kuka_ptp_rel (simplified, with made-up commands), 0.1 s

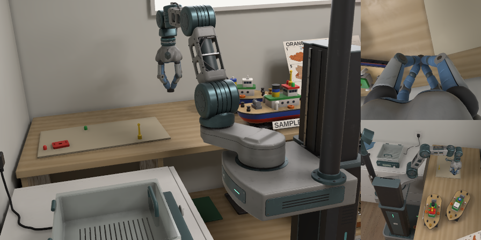R joints 57 26 21 78 0 80 -22, 206 -552 166, 0 0 -100, 50 -87 0, 11, tips 0 -15 158, 15 0 158, 0 15 158, -15 0 158. Torso joints 576. Base. Camera 548 1013 557, -22 -92 -32, -97 25 -4

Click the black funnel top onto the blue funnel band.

PTP_REL {A1 2.04, A2 1.42, A3 0.08, A4 -1.19, A5 -2.22, A6 0.96, A7 1.41}
GRIP(0.0)
